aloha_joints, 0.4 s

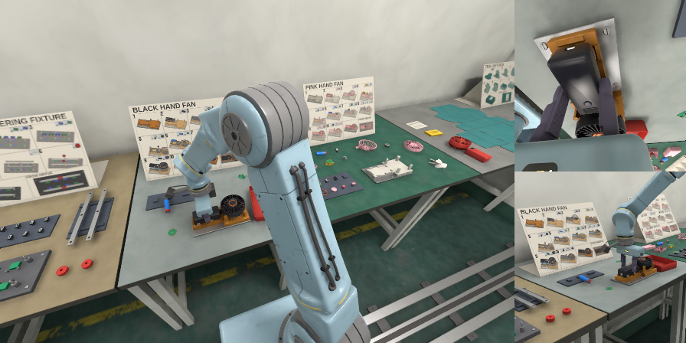R joints -19 25 7 112 -18 51 106, 475 189 51, 0 0 -100, 100 0 0, 39. Torso joints 388. Base. Camera 20 158 584, 71 -24 -66, -32 -95 0
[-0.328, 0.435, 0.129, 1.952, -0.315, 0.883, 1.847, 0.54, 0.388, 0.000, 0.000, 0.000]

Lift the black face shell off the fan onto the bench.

[-0.368, 0.371, 0.135, 1.917, -0.335, 0.999, 1.846, 0.40, 0.388, 0.000, 0.000, 0.000]
